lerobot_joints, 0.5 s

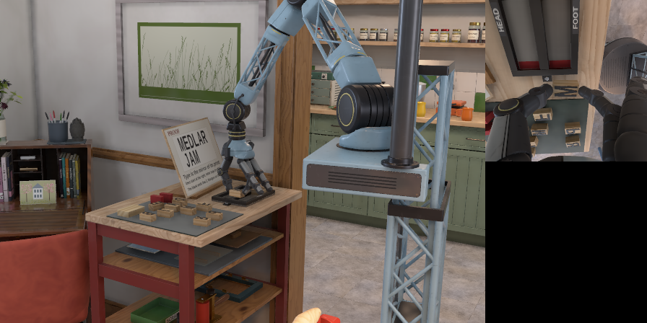R joints 51 45 26 116 140 -29 19, 556 -282 71, -2 1 -100, -97 25 2, 47, tips 0 -37 176, 30 116 164, 0 33 178, -30 120 162. Torso joints 637. Base. Camera -229 1670 616, 36 -91 -21, -93 -37 1
{"j1.pos": 50.6, "j2.pos": 44.9, "j3.pos": 25.9, "j4.pos": 116.2, "j5.pos": 140.1, "j6.pos": -29.3, "j7.pos": 19.5, "grip.pos": 31, "thumb_x.pos": 0.0, "thumb_y.pos": -37.0, "thumb_z.pos": 175.5, "index_x.pos": 30.3, "index_y.pos": 116.3, "index_z.pos": 164.3, "middle_x.pos": 0.0, "middle_y.pos": 33.5, "middle_z.pos": 178.3, "ring_x.pos": -30.3, "ring_y.pos": 119.6, "ring_z.pos": 161.6, "t1.pos": 637.0, "forward.pos": 0.0, "left.pos": 0.0, "turn_left.pos": 0.0}

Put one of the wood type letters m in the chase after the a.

{"j1.pos": 62.2, "j2.pos": 49.9, "j3.pos": 29.0, "j4.pos": 106.6, "j5.pos": 138.8, "j6.pos": -35.7, "j7.pos": 4.2, "grip.pos": 21, "thumb_x.pos": 0.0, "thumb_y.pos": -35.7, "thumb_z.pos": 175.8, "index_x.pos": 30.3, "index_y.pos": 119.4, "index_z.pos": 161.6, "middle_x.pos": 0.0, "middle_y.pos": 30.5, "middle_z.pos": 177.9, "ring_x.pos": -30.3, "ring_y.pos": 119.4, "ring_z.pos": 162.1, "t1.pos": 637.3, "forward.pos": 0.0, "left.pos": 0.0, "turn_left.pos": 0.0}
